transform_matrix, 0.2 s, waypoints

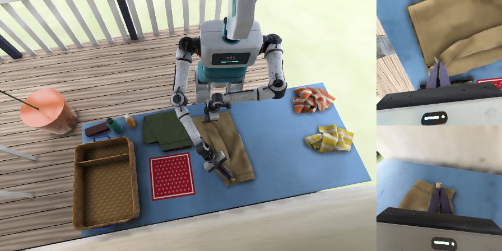R 742 -6 46, 52 63 -57, 53 -76 -37, 5. L 385 -127 63, 3 -17 -98, 99 16 0, 5. Base. Camera 914 -218 1296, -37 -2 -93, 1 100 -3
right matrix: 0.672 0.527 0.520 0.742 0.109 -0.765 0.635 -0.006 0.732 -0.370 -0.572 0.046; gripper: 0.005
left matrix: -0.159 0.987 0.026 0.385 0.972 0.161 -0.172 -0.127 -0.174 -0.002 -0.985 0.063; gripper: 0.005
base: 0.000 0.000 0.000

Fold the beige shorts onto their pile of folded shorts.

right matrix: 0.674 0.519 0.526 0.742 0.105 -0.772 0.627 -0.007 0.731 -0.367 -0.575 0.044; gripper: 0.000
left matrix: -0.158 0.987 0.029 0.387 0.972 0.161 -0.174 -0.134 -0.176 0.001 -0.984 0.056; gripper: 0.000
